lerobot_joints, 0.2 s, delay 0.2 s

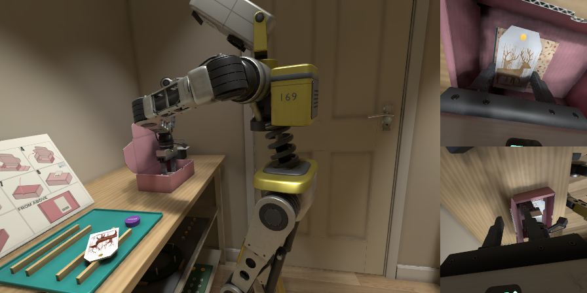R joints 99 17 -100 50 111 -87 -71, 583 -114 1037, -4 17 -98, -97 -23 0, 40. L joints 77 4 -101 61 84 -73 73, 498 -2 829, 0 0 -100, -24 97 0, 68. Torso joints 442. Base. Camera -211 703 1141, 50 -84 -20, -86 -50 -6
{"right_j1.pos": 99.2, "right_j2.pos": 16.5, "right_j3.pos": -100.1, "right_j4.pos": 49.9, "right_j5.pos": 111.0, "right_j6.pos": -86.7, "right_j7.pos": -71.2, "right_grip.pos": 37, "left_j1.pos": 76.6, "left_j2.pos": 3.9, "left_j3.pos": -101.0, "left_j4.pos": 60.7, "left_j5.pos": 83.7, "left_j6.pos": -73.3, "left_j7.pos": 72.7, "left_grip.pos": 61, "t1.pos": 441.9, "forward.pos": 0.0, "left.pos": 0.0, "turn_left.pos": 0.0}

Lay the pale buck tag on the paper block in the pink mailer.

{"right_j1.pos": 99.2, "right_j2.pos": 16.5, "right_j3.pos": -100.1, "right_j4.pos": 49.9, "right_j5.pos": 111.0, "right_j6.pos": -86.7, "right_j7.pos": -71.2, "right_grip.pos": 37, "left_j1.pos": 76.6, "left_j2.pos": 3.9, "left_j3.pos": -101.1, "left_j4.pos": 60.6, "left_j5.pos": 83.8, "left_j6.pos": -73.3, "left_j7.pos": 72.7, "left_grip.pos": 72, "t1.pos": 441.9, "forward.pos": 0.0, "left.pos": -0.1, "turn_left.pos": 0.0}
